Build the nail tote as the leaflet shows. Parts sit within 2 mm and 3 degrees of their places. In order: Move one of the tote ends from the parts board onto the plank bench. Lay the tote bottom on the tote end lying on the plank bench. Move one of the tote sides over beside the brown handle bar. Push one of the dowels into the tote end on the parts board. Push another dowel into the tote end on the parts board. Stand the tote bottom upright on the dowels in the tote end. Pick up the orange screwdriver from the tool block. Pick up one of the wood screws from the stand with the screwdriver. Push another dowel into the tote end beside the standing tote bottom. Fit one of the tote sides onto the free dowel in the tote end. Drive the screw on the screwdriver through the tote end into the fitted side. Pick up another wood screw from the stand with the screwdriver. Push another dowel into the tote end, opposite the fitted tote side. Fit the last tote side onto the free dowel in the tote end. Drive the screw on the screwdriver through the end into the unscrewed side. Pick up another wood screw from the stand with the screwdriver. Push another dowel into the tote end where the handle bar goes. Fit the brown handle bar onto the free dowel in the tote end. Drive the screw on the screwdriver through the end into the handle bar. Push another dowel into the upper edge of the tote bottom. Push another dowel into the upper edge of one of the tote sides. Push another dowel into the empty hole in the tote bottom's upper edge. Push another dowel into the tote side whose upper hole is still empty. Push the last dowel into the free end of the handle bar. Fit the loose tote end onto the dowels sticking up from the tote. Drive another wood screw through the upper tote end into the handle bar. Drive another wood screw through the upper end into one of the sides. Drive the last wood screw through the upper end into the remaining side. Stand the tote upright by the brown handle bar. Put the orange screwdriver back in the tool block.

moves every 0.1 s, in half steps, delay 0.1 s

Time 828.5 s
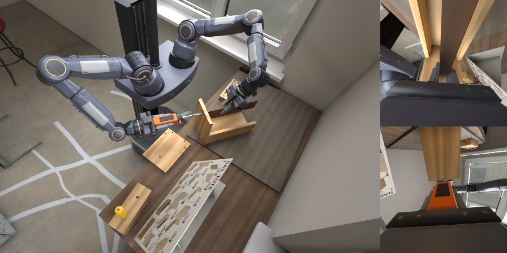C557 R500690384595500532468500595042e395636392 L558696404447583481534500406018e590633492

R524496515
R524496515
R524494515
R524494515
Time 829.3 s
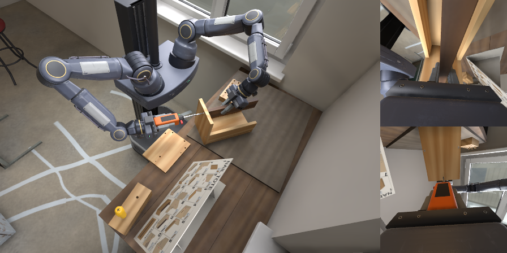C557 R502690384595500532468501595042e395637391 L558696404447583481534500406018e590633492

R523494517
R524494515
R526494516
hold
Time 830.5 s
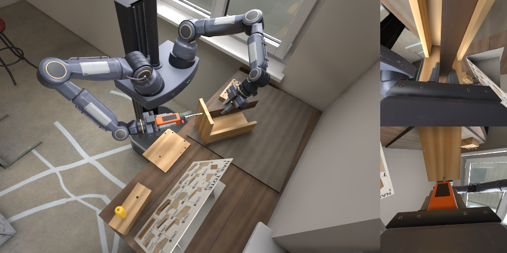C557 R503690384595500532468501595042e395637390 L558696404447583482534501406018e590633492

hold
hold
R524494515
R526494516
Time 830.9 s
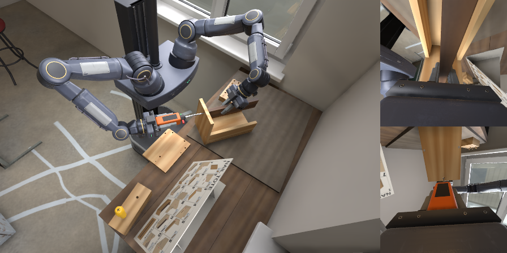C557 R503690385595500532468501595042e395637390 L558696404447583482534501406018e590633492

hold
hold
R523494517
R525494518
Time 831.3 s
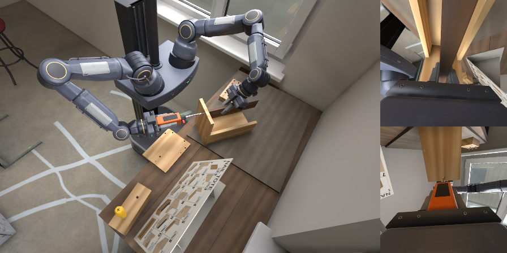C557 R504690385595500532468501595042e395637390 L559696404447583482534501406018e590633492

hold
hold
R526494516
hold
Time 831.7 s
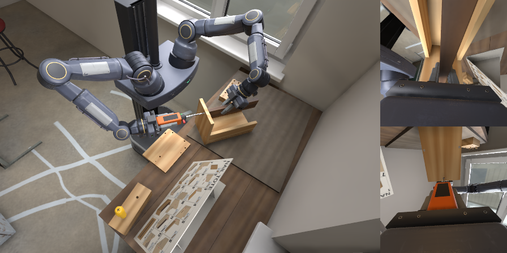C557 R504690385595500532468502595042e395638390 L559696404447583482534501406018e590633492

hold
R523494517
R525494518
hold
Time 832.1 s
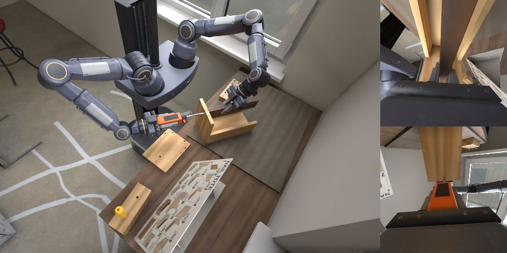C557 R505690385595500532468502595042e395638389 L559696404447583482534501406018e590633492

hold
R526494516
hold
hold
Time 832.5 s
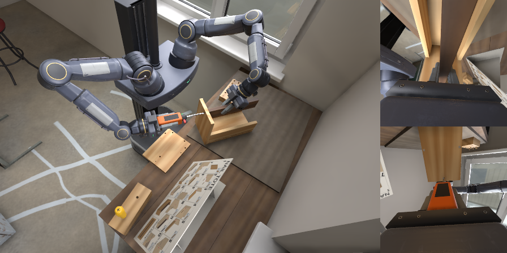C557 R505690385595500532468502595042e396638389 L559696404447583482534501406018e590633492

R523494517
R525494518
hold
hold
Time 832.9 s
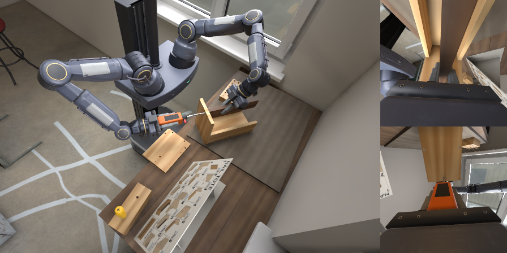C557 R505690385595500532468502595042e396638389 L559696404447583482534501406018e590633492

hold
R526494516
hold
hold
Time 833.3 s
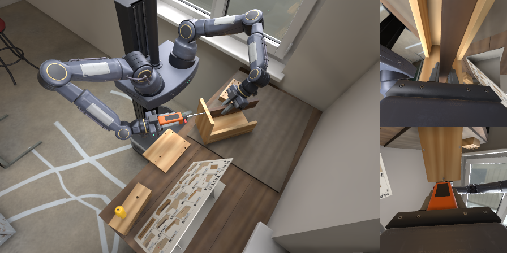C557 R506690385595500532468502595042e396638389 L559696404448583482534501406018e590633492

R523494517
R523494517
hold
R526494516
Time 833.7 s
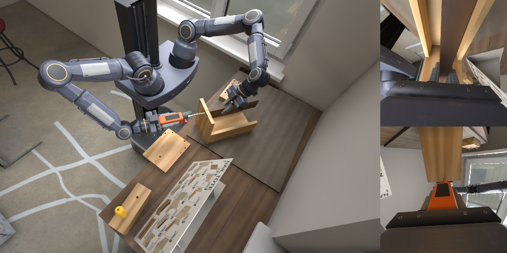C557 R506690386595500532468502595042e396639389 L559696404448583482534501406018e590633492

hold
hold
hold
R523494517
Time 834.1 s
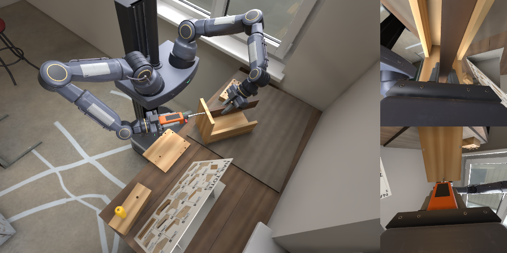C557 R507690386595500532468502595042e396639388 L559696404448583482534501406018e590633492

hold
hold
hold
hold
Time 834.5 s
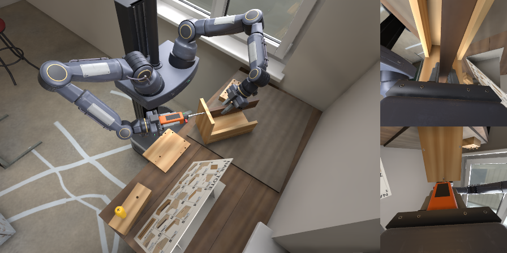C557 R507690386595500532468502595042e396639388 L559696404448584482534501406018e590633492

R524494515
hold
R526494516
hold
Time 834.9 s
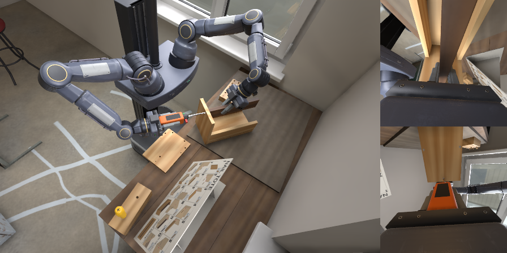C557 R507690386595500532468502595042e396639388 L559696404448583482534501406018e590633492

hold
hold
hold
R526494516
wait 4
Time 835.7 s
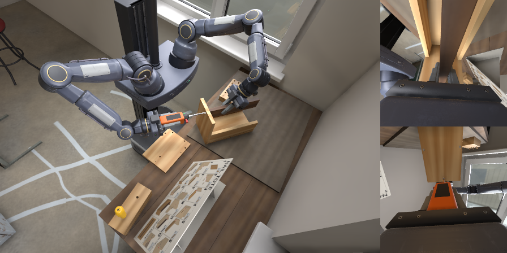C557 R508690386595500532468502595042e396639388 L559696404448583482534501406018e590633492

R518494515
R510494512
R497494508
R482494502
R471496498
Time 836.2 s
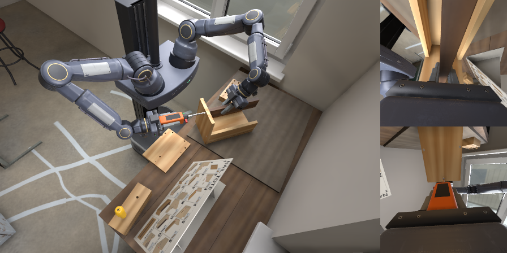C557 R506690386595501532468502595042e396639389 L558696404448583482534501406018e590633492

R464496493
R463496491
R462498488
R469498491
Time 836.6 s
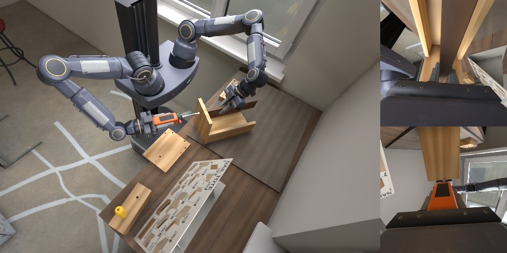C557 R500690384594500533467500594042e395636392 L556696403447583482533501406018e590633491

R480498497
R489496500
hold
R499498502
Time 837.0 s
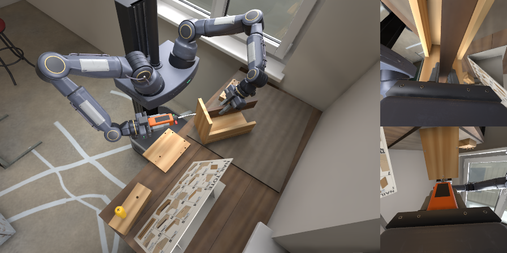C557 R495690383594500533467500594042e394634394 L556696403447583482533501406018e590633491

hold
hold
R486498497 L494498500501500496500
R469498491498500499500 L498492499503504491500
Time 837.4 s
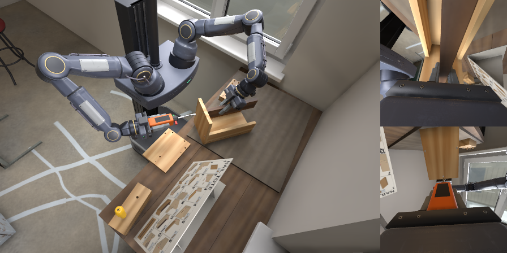C557 R495690383594500533467500594042e394635394 L556696403447583482533501406018e590633491

R446496484493498502500 L518484498506510479500
R432490483484496503500e503464527 L546476502509516469500
R429480491469490508500 L576472509509522463500
R433472503453484510500 L588476516508526462500
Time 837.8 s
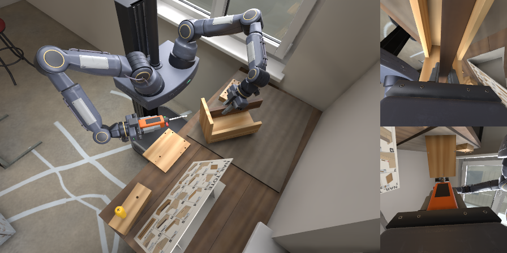C557 R484689379594504534465507594042e393631398 L561693403458590491524501403018e586630487

R434466510446478514500 L579480517506526462500
R434466512444476513500 L551486517505520459500e481476493
R433466509443474515500 L508490512503514456500e474464495
R430466506442474517500 L471494509503508452500e459450489
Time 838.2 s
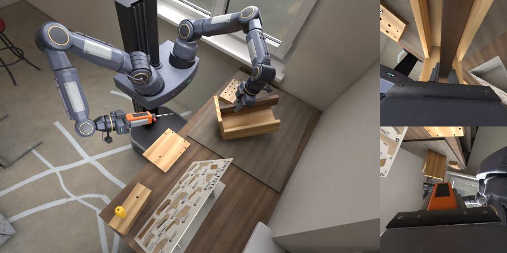C557 R470683380586528542450536579042e398615408 L575691406482598499508501400018e582626484

R431468502444472518500 L444502503504504448500
R426468498446470520500 L431510502505502446500
R426466494446470520500 L425520502504502448500
R424466491447468521500 L428532503504500450500
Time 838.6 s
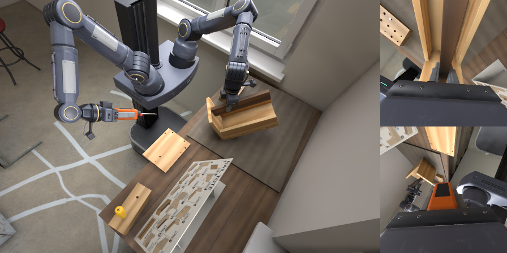C557 R455677379572556541431553548042e410600419 L563691405516599502506501400018e572616480

R427468490451466522500 L432542505502502454500
R427466490452466525500 L437552504504502455500
R431462489454466528500 L443564504503502456500
R436460489455466530500 L449572505503500458500e422538424
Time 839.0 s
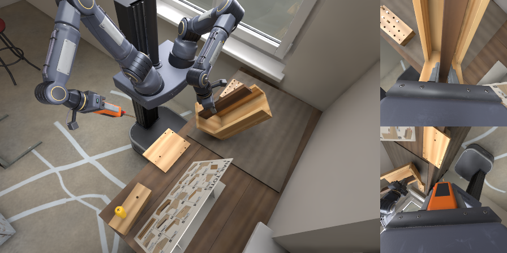C557 R439670377551580531414551511042e419592428 L548695404550587503506500400018e554611467

R444456490460466534500 L459580506503500458500
R450452490461468537500 L470586506505500459500
R455450490464468540500 L479582505502502465500
R457452490468470539500 L473564503502502473500
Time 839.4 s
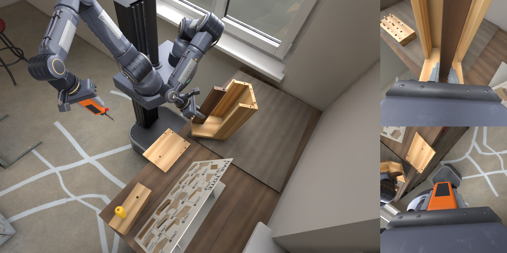C557 R427662375523596514406526477042e414595443 L538708404576565505507500400018e535620452

R464460493477478534500 L483546505502500484500
R478470496483486523500 L494532504501500492500
R492482499491492514500 L502518505
hold
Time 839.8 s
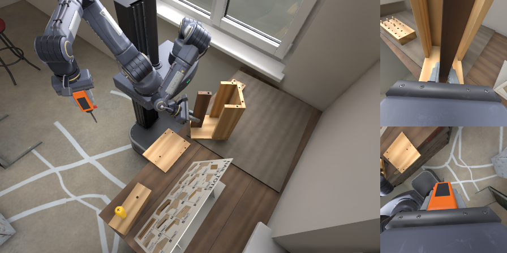C557 R420654373501600500408501461042e412597451 L534715404584554505506500400018e523629444

hold
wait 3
R504498501
hold
R504498501
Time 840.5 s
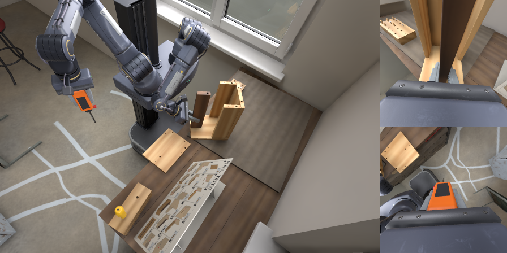C557 R420654373500600500408500461042e412597451 L534715404584554505506500400018e522629444

hold
hold
L501498503501500498500
hold
hold
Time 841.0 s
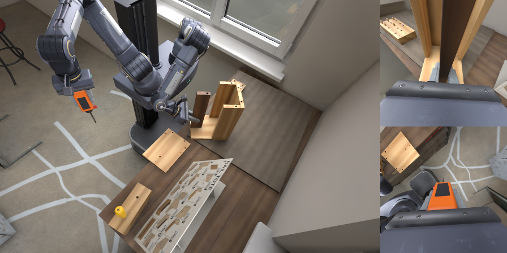C557 R421655373500600500408500461042e412597451 L534715404584553505506500400018e522630444

hold
hold
L499498502
hold
hold
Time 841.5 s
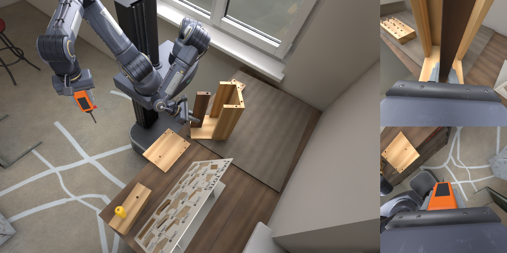C557 R421655373500600500408500461042e412597451 L534715404584554505506500400018e522630444

hold
hold
L501498503500500500520
hold
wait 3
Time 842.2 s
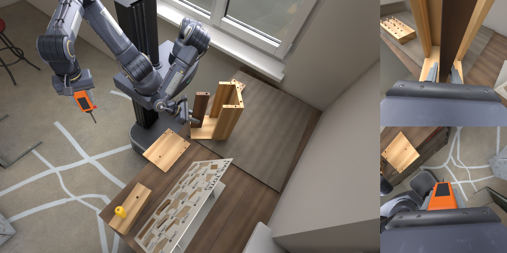C557 R421655373500600500408500461042e412597451 L534715404584553505506500400035e522630444

hold
L495498502499500504500
L484492503500500506500
L467480503
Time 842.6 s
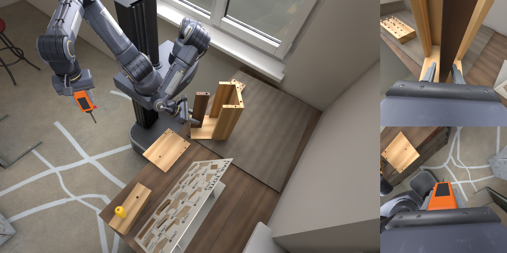C557 R421655373500600500408500461042e412597451 L533715404584555505506500400038e522629444

L444464501
L433458503500498504500
L432464511504494512500
L442482525508488524481
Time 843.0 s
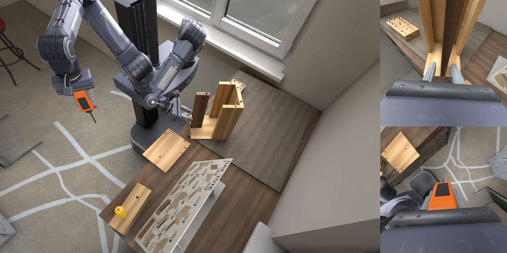C557 R421655373500600500408500461042e412597451 L522708404581558506507501400038e517627445

L454500545510482538500
L466514562510478548500
L480518578510480555500
L498516591507484551500
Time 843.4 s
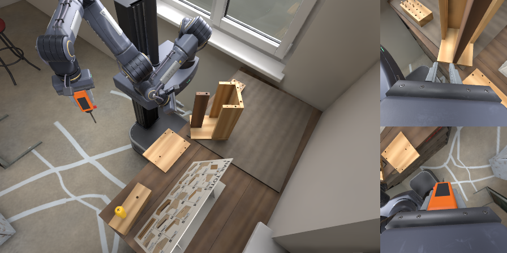C557 R421655373500600500408500461042e412597451 L513708411565574518516509402028e522623448

L521512598501492543500
L545510598499500532500
L564506592499506521500e594462575
L578502584498512512500e584468578
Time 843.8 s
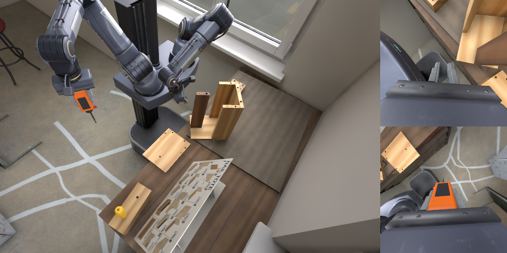C557 R421655373500600500408500461042e412597451 L516711430539589522518516403019e543614459

L589500578499516508500e574470583
L595500572500520506500e565470588
L599500562500524504500e558476590
L602500553502528507500e558484596
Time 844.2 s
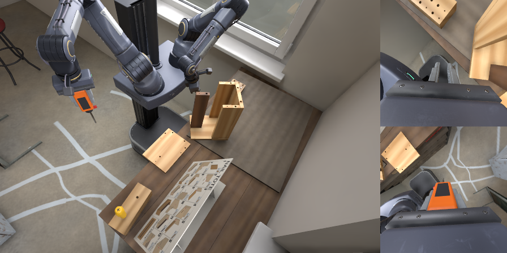C557 R421655373500600500408500461042e412597451 L536711447534593516504516401019e559607476

L605500545504530512500
L605502539506532519500
L605504534505536527500
L606506535501538532500
